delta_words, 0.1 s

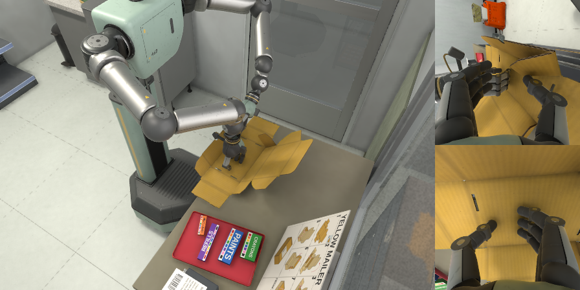R 35 1074 802, 1 100 1, 55 -2 83, 36, tips 0 -28 143, 23 25 146, 0 26 146, -23 25 146. L 48 1022 921, -47 56 -69, 32 83 46, 55, tips 0 38 145, 23 -36 147, 0 -36 147, -23 -35 146. Base. Camera 1934, -2 77 64, 100 3 0

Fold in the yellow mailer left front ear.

R left 2 down 10 away 1 tipaway 0 open 3t500499501i500502501m500502501r500501501 L left 13 down 9 near 3 tipnear 2 ccw 1 tipleft 2 close 1t500499500i500500500m500500500r500500500
